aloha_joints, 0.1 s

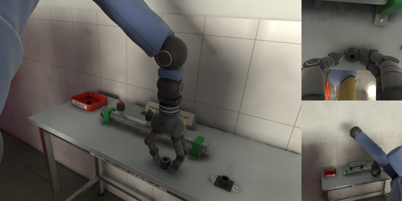R joints 124 8 112 131 48 9 -86, 379 -645 828, 0 0 -100, -76 -65 0, 43, tips 0 -33 177, 15 32 178, -15 32 178. Torso joints 560. Base. Camera -159 -408 1293, 87 -29 -40, -30 -95 4
[2.163, 0.143, 1.959, 2.285, 0.843, 0.159, -1.506, 0.28, 0.000, -0.033, 0.177, 0.015, 0.032, 0.178, -0.015, 0.032, 0.178, 0.560, 0.000, 0.000, 0.000]

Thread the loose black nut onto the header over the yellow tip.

[2.159, 0.146, 1.962, 2.283, 0.843, 0.155, -1.506, 0.22, 0.000, -0.028, 0.177, 0.015, 0.027, 0.178, -0.015, 0.027, 0.178, 0.560, 0.000, 0.000, 0.000]
